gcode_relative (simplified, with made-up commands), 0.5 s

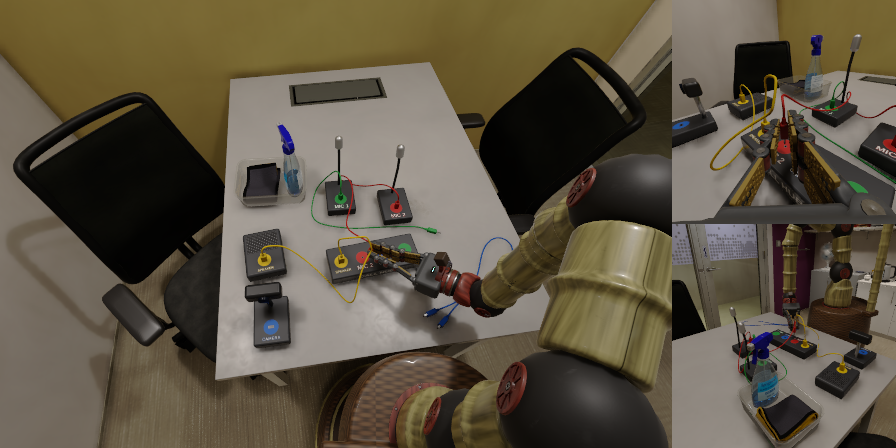R 425 109 108, 46 86 -20, 88 -47 -1, 12. Base. Head 3 58. Camera 44 194 855, 53 3 -85, 5 -100 0

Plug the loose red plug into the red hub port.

G91 G1 X8.2 Y14.7 Z-1.9 A0.0 B0.0 C0.0 S0.5
